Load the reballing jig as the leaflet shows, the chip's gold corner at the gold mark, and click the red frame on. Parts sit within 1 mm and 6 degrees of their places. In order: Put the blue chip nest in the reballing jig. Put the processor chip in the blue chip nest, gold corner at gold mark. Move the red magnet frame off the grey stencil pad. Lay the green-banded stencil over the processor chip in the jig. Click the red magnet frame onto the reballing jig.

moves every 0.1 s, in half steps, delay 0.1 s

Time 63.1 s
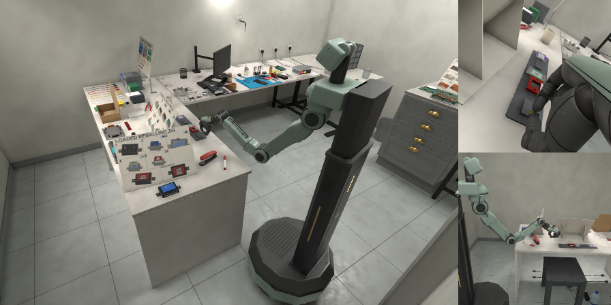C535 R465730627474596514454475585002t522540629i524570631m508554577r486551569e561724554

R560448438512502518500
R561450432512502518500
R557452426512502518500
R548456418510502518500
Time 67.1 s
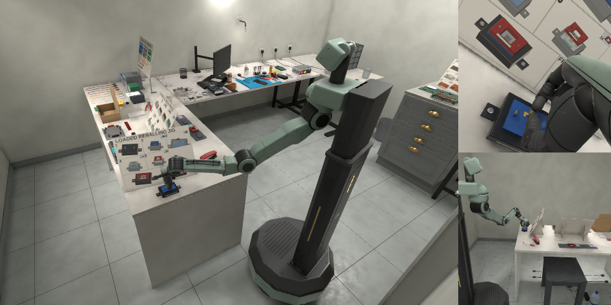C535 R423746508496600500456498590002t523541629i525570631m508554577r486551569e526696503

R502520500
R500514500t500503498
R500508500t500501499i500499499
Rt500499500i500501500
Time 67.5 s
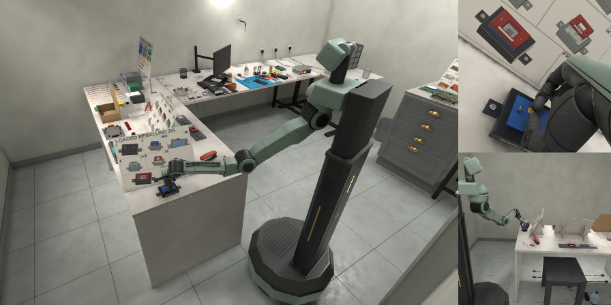C535 R423749508496600500457498590002t523540629i525570631m508554577r486551569e526696503

hold
Rt500499500i500502501
Rt500498500i500502501
Rt500496501i499504501
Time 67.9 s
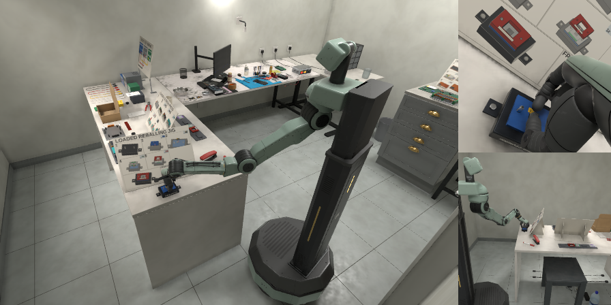C535 R423749507496600500457498590003t523539628i525570631m508554577r486551569e526696502

Rt500496501i499505501
Rt500496501i499505501
Ri500504501
R500502502500498500500
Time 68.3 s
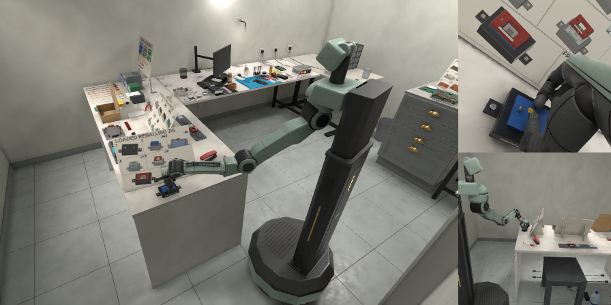C535 R423749507496600500457498590008t522536629i524574631m508554577r486551569e526696502

R500500502500492500500
R500498500500482500500t500498500i499504500m500499509r500499507
R500496500500462500500t500498500i498505500
R500498502500446500500i499503499m500500507r500499507
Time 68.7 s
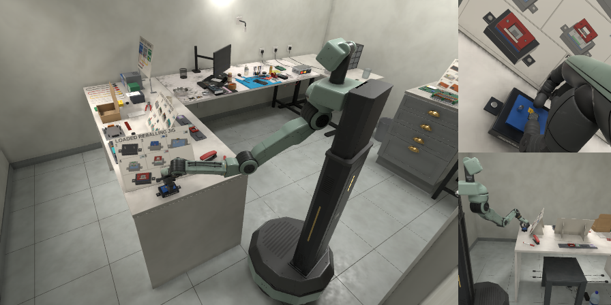C535 R423749507496600500443498582012t522534629i524579631m508552584r487550574e529702505

R502498502500450500500t499500500i500500499m500500505r500499506
R502498502500458500500t500501500r500499504
R500500502498456500500i500499500
R498500502498452500500
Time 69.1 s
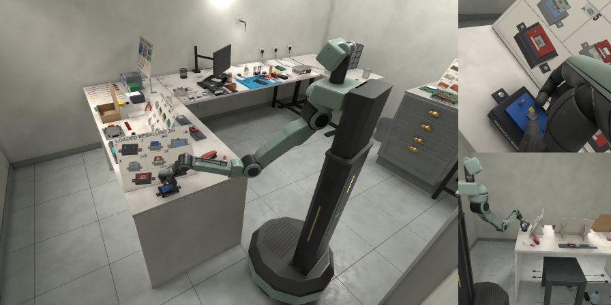C535 R423749508497600498417498556012t522535629i523579630m508552589r487548580e535709510

R500500502498450502500
R500500502498454502500
R500504502500468502500
R500506500500486502500
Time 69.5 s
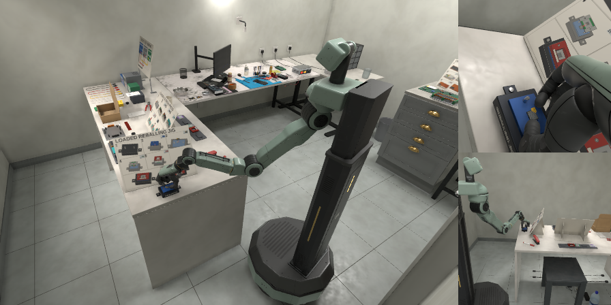C535 R423749508497600497403497524011t522535629i523579630m508552589r487548580e538713515

R504506499498496500500
R508504499
R508504499t500499500
R508502497i500499500
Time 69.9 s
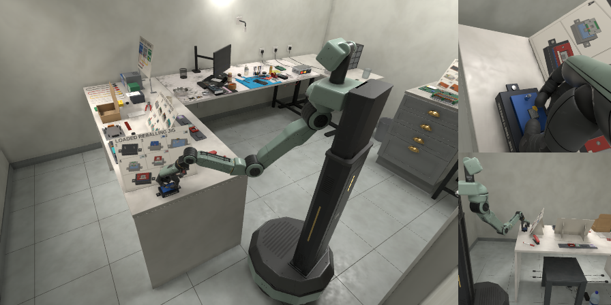C535 R424749508497600496403498524011t522536628i523579630m508552589r487548580e539714516

R508502497
R506500499
R504494499t500499501i500500501
R500488498
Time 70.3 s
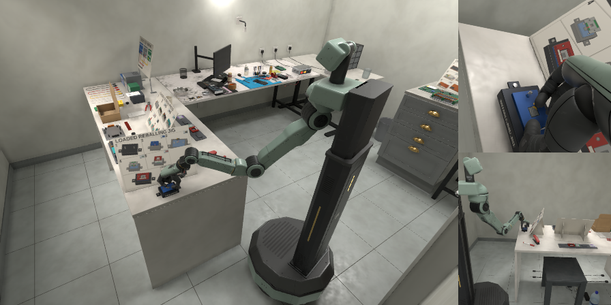C535 R425749507497600496403498524011t522535629i523578630m508552589r487548580e540715516

R500490500
hold
hold
hold
R500496500
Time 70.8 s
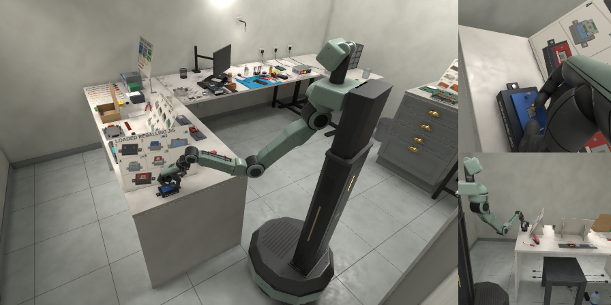C535 R425748507497600496403498524012t522534629i523578631m508552589r487548580e540714516

R500484500e500484500
R500468500e500468500
R500456500e498458500
R500448500e498456500
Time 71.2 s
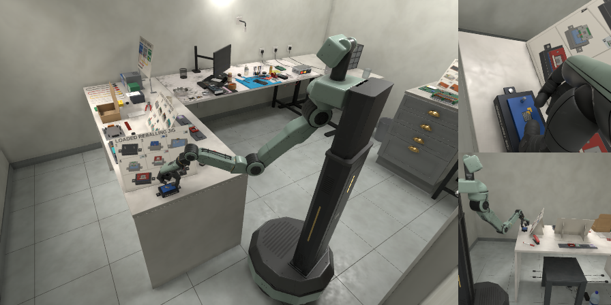C535 R425741507497600496403498524012t522534629i523578631m508552589r487548580e540708516

R500450500e498456500
R500456500e500458500
R500460500e500460500
R500460500e500460500
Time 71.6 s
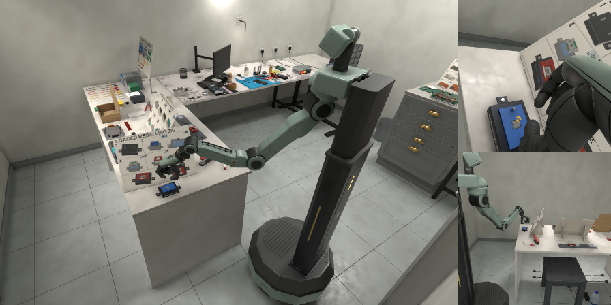C535 R425731507497600496403498524012t522534629i523578631m508552589r487548580e539699516

R500462500e500460500
R500464500e502462500
R500472500e502464500
R500486500e504476501
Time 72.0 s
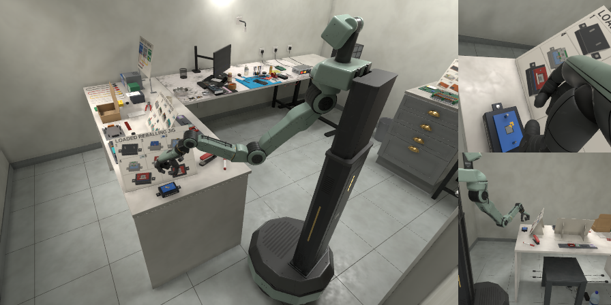C535 R425723507497600496403498524012t522534629i523578631m508552589r487548580e539690516

hold
hold
hold
hold
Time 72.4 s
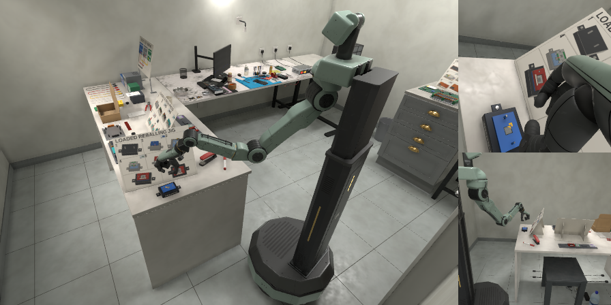C535 R425723507497600496403498524012t522534629i523578631m508552589r487548580e540689516

R522496489499494506500i500501500
R544494476496486512500t500496499i500504499
R562494467496482516500t500492501i499507499
R573490460495478519500t500490501i499510500
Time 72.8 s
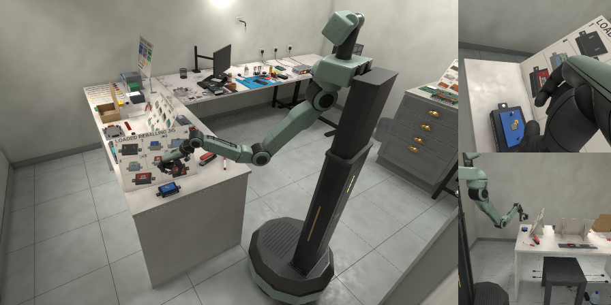C535 R433721502489599494402490515017t522531629i523582630m508552589r487548580e550697516

R581492455495476523500t499489504i498511504
R588492452494474525500t497492505i498508506
R592490451494472525500
R592490451496474526500t499498502
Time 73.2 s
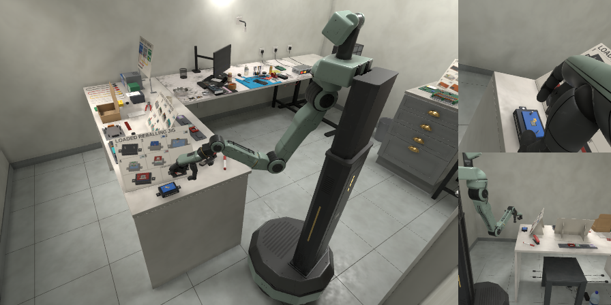C535 R451719492472595487404472497034t520519634i521593636m508552589r487548580e573709517

R590492451498474526500
R590492449498474528500
R592492449500474528500
R592490449502474529500
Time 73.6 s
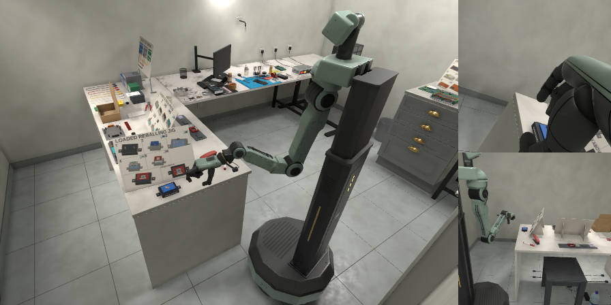C535 R471717480456587480415452479035t520519635i521593636m508552589r487548580e598715521

R586492452500478528500
R579494455500480526500
R564494463503482521500
R544496474502488514500
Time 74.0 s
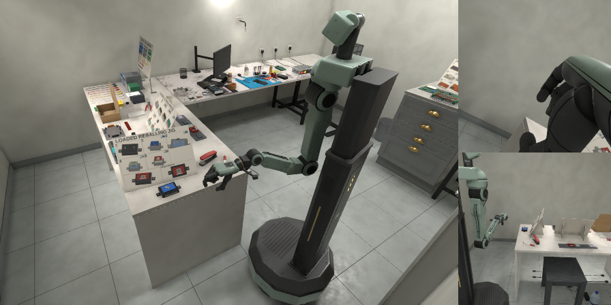C535 R487714471443578474430437466035t520519635i521593636m508552589r487548580e617715526

R522498487499494508500
R509500495
hold
hold
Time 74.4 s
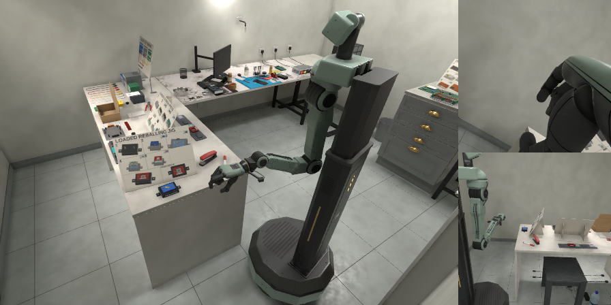C535 R490714469441576473433435464035t520519635i521593636m508552589r487548580e620715527

hold
B500500498
B500500494
B500500488
B500500482
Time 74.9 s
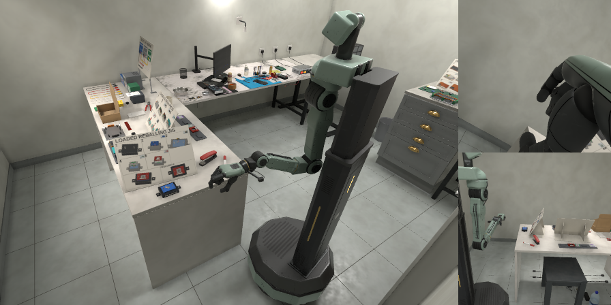C535 R490714470440576473433435465035t520519635i521593636m508552589r487548580e620715527

R500500500 B500500477
B500500472
R500500502 B500500467
B500500462
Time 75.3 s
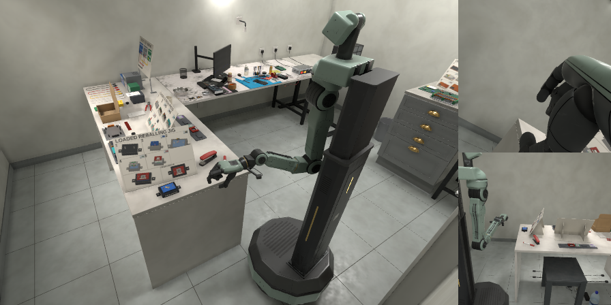C535 R487714483438576479430435471035t520519635i521593636m508552589r487548580e622715527

B500500457
B500500453
B500500449
B500500446
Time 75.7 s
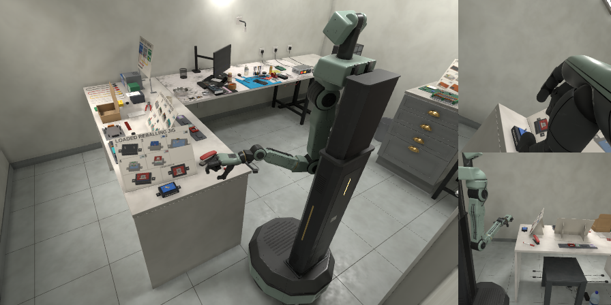C535 R485714500436576486427435480035t520519635i521593636m508552589r487548580e625715527

B500500443
B500500440
R500500502 B500500437
B500500435
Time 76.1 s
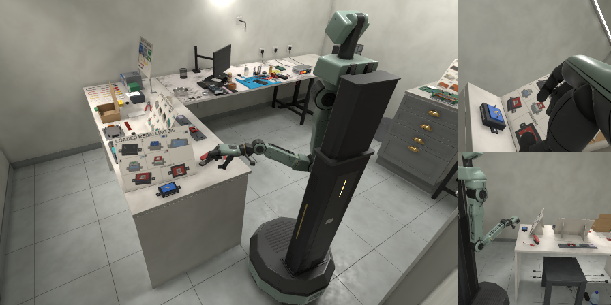C535 R485714525435576498424435494035t520519635i521593636m508552589r487548580e628715526

B500500434
B500500433
B500500432
B500500432
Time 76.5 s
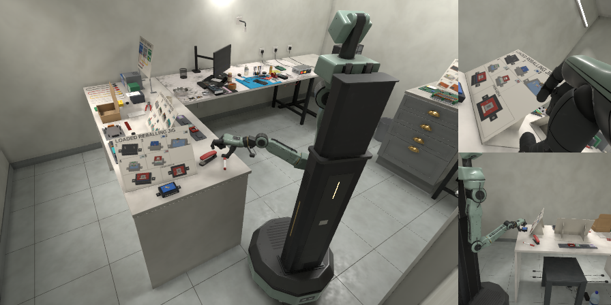C535 R492714553436576512425435510035t520519635i521593636m508552589r487548580e631715525

B500500432
B500500433
B500500434
B500500436
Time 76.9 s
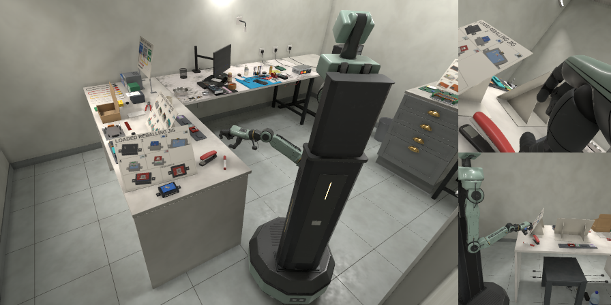C535 R504714579440576525429435525035t520519635i521593636m508552589r487548580e634715522

B500500438
B500500441
B500500443
B500500446
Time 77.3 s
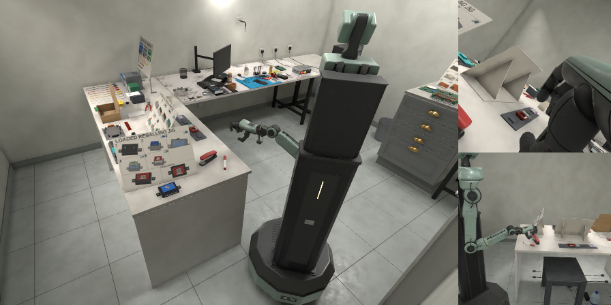C535 R519714600446576536435435539035t520519635i521593636m508552589r487548580e637715519

B500500451
B500500455
B500500459
R498500498 B500500463
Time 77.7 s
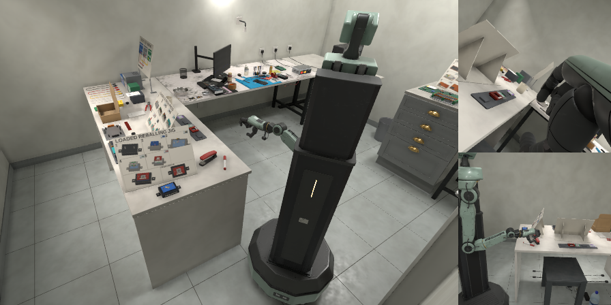C535 R534714615452576544441435548035t520519635i521593636m508552589r487548580e638715517

B500500468
B500500473
B500500479
B500500484
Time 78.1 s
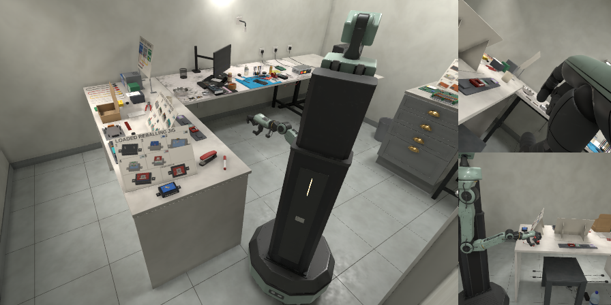C535 R545714622456576548446435553035t520519635i521593636m508552589r487548580e639715516

R498500500 B500500490
B500500495
B501500500
B504500504
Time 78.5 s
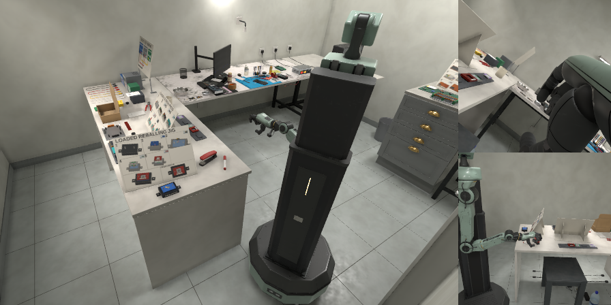C535 R547714624457576549448435555035t520519635i521593636m508552589r487548580e639715516

B508500507
R502500502 B513500510
B517500514
B520500517
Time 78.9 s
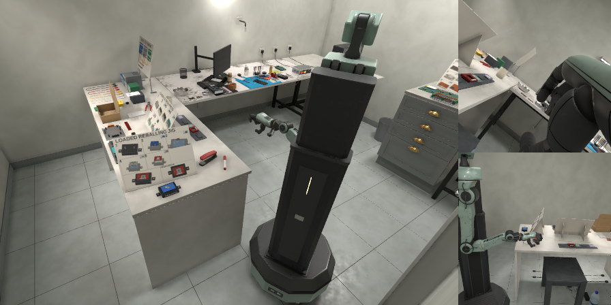C535 R547714627456576548446435553035t520519635i521593636m508552589r487548580e642715521

B523500520
B527501523
R500500500 B531501526
B534501527
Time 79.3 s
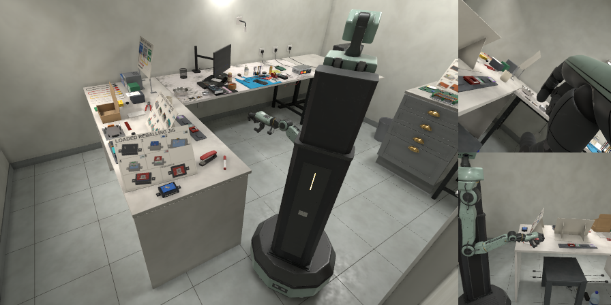C535 R544714631453576546443435550035t520519635i521593636m508552589r487548580e646715533

B538501529
B541501533
B544501536
B546502538
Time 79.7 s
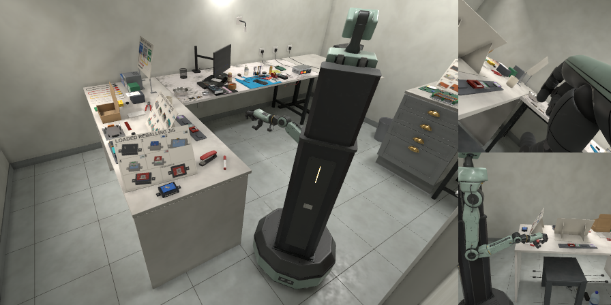C535 R541714638449576541438435544035t520519635i521593636m508552589r487548580e652715551

R498500500 B549502540
B552502541
B555502543
B556502545
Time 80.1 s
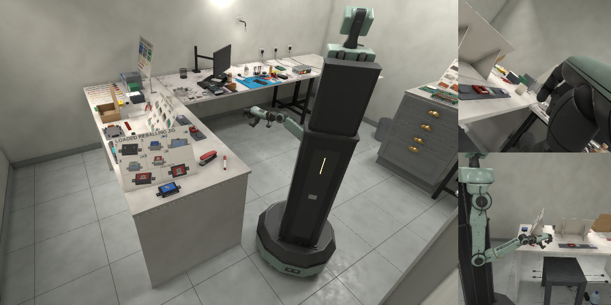C535 R535714647444576534433435536035t520519635i521593636m508552589r487548580e656715576

B558503547
B560503549
B561503548
B563503549
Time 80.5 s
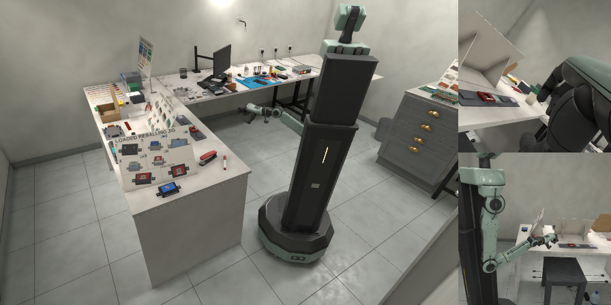C535 R527714656440576525429435525035t520519635i521593636m508552589r487548580e657715604

B564503551
B565503552
B565503552
B566504553
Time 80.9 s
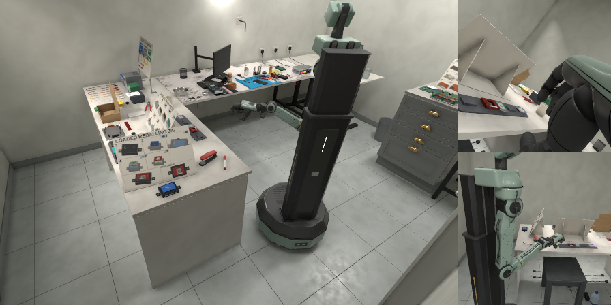C535 R516714665436576515425435514035t520519635i521593636m508552589r487548580e654715635

B566504553
B565503551
B565503551
B565504552
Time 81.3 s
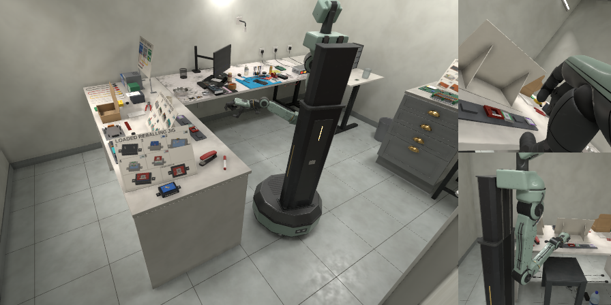C535 R504714673435576504424435501035t520519635i521593636m508552589r487548580e645715665

B564504552
B563503549
B562503547
B560503548
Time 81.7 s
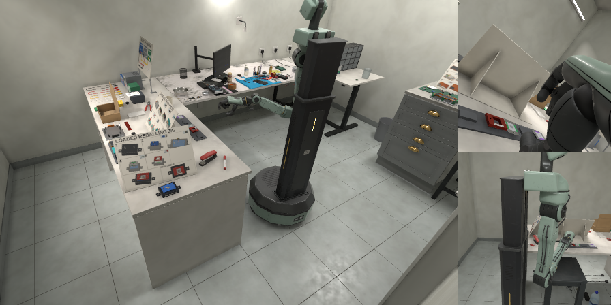C535 R492714677435576494425435489035t520519635i521593636m508552589r487548580e631715693

B558503547
B556503545
B555503543
B552503541
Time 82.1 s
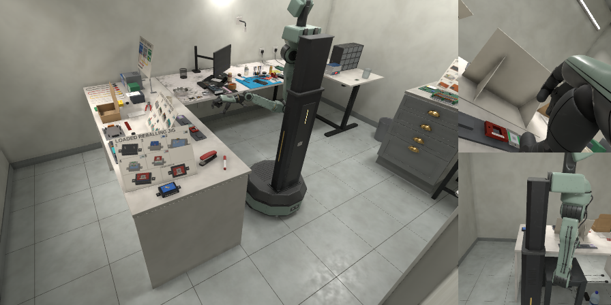C535 R480714679437576484428435478035t520519635i521593636m508552589r487548580e616715716

B550502538
B547502535
B544502535
B541502532
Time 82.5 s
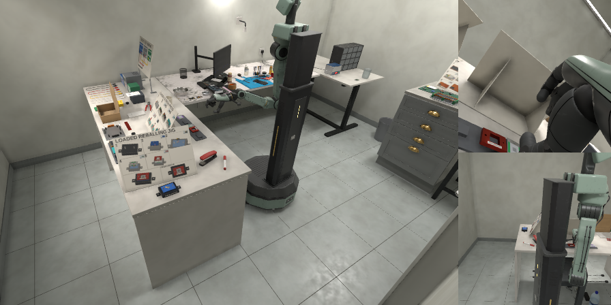C535 R469714680439576476431435469035t520519635i521593636m508552589r487548580e600715733

B538502529
R500500500 B535502526
B531501522
B528501518
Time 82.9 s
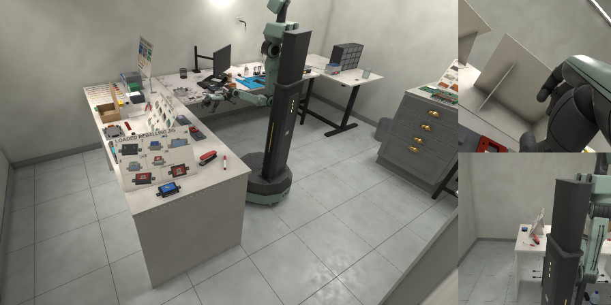C535 R461714680442576470434435462035t520519635i521593636m508552589r487548580e587715744

R502500502 B524501516
B521501513
B517501510
B513500508
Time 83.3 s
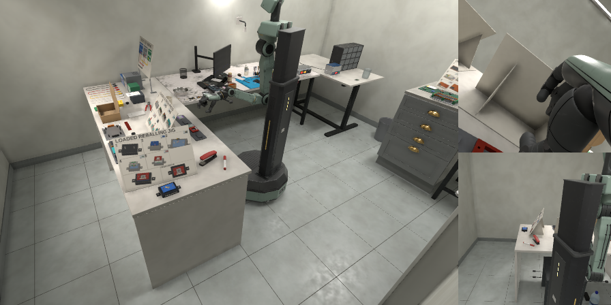C535 R456714680444576467437435459035t520519635i521593636m508552589r487548580e579715750

B509500506
B505500505
hold
hold
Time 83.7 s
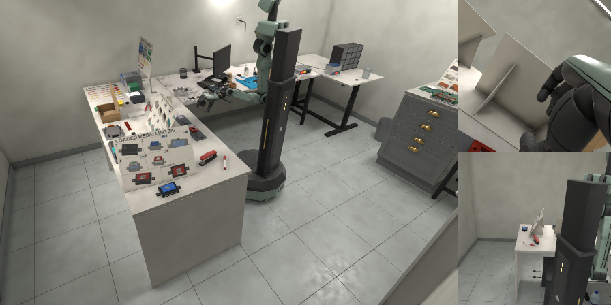C535 R454714681444576467437435458035t520519635i521593636m508552589r487548580e577715752

R496508499503500494500 B500500500
R492516503508500487500
R485524504511500479500
R481530503514500476500
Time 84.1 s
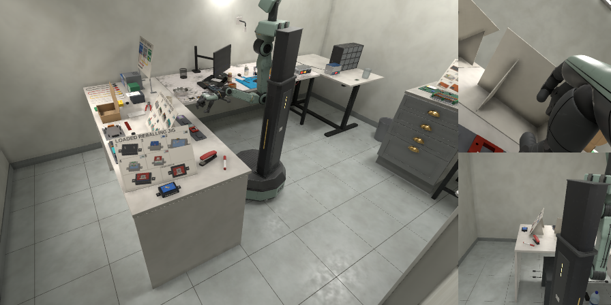C535 R453717681449581470433441455035t520519635i521593636m508552589r487548580e573715750

R481534503516500472500
R481534505518500472500
R479536505518500472500
R479536505516500472500
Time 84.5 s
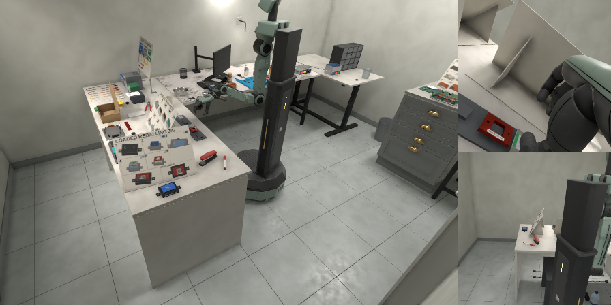C535 R450725682467592481423462449035t520519635i521593636m508552589r487548580e561715744

R479536505516500472500
R479534503518500472500
R481532503516500474500
R483528504513500478500
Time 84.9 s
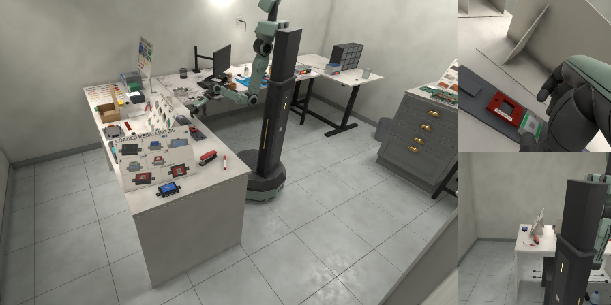C535 R446734684488599493417486446035t520519635i521593636m508552589r487548580e547713739

R488522502511500483500
R494512501508500489500
R498504502503500494500
hold
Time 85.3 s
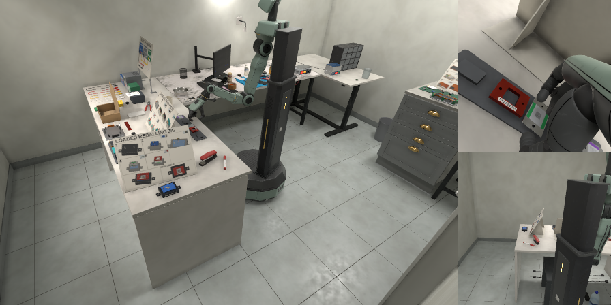C535 R444738685500600500416500445035t520519635i521593636m508552589r487548580e541712736

hold
hold
R494508483
R487514466
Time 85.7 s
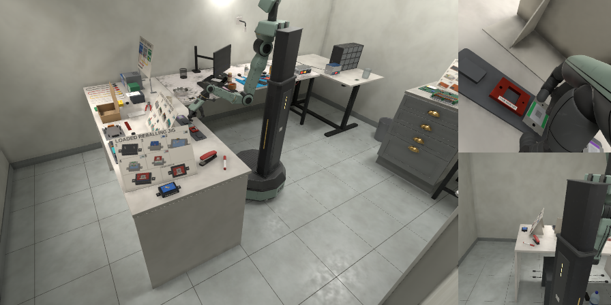C535 R444739683500600499416500445035t520519635i521593636m508552589r487548580e540712736

R484518455
R483522451500502500500
R484524457
R488526470
